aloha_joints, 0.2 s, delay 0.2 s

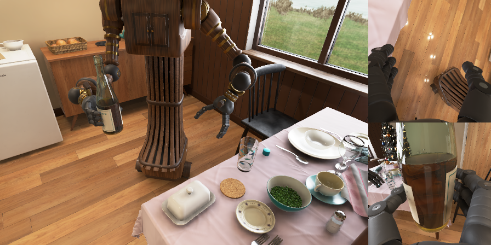R joints 23 -3 77 83 -59 12, 696 -12 258, 50 86 2, 86 -50 -1, 71, tips 0 -44 144, 23 45 147, 0 44 147, -23 44 146. L joints 3 46 99 75 -77 71, 529 361 143, 31 -49 -81, -47 -82 32, 120, tips 0 70 145, 23 -68 147, 0 -68 147, -23 -68 147. Torso joints 785. Camera 1393 387 715, -83 -13 -55, -17 99 2
[0.050, 0.803, 1.736, 1.301, -1.336, 1.241, 0.95, 0.000, 0.070, 0.145, 0.023, -0.068, 0.147, 0.000, -0.068, 0.147, -0.023, -0.068, 0.147, 0.393, -0.050, 1.351, 1.442, -1.038, 0.202, 0.56, 0.000, -0.044, 0.144, 0.023, 0.045, 0.147, 0.000, 0.044, 0.147, -0.023, 0.044, 0.146, 0.785]

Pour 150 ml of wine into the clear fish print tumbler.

[0.112, 0.595, 1.756, 1.370, -1.201, 0.987, 0.95, 0.000, 0.069, 0.145, 0.023, -0.068, 0.146, 0.000, -0.068, 0.147, -0.023, -0.068, 0.147, 0.391, -0.050, 1.360, 1.439, -1.038, 0.208, 0.45, 0.000, -0.009, 0.136, 0.023, 0.026, 0.145, 0.000, 0.025, 0.144, -0.023, 0.024, 0.144, 0.785]
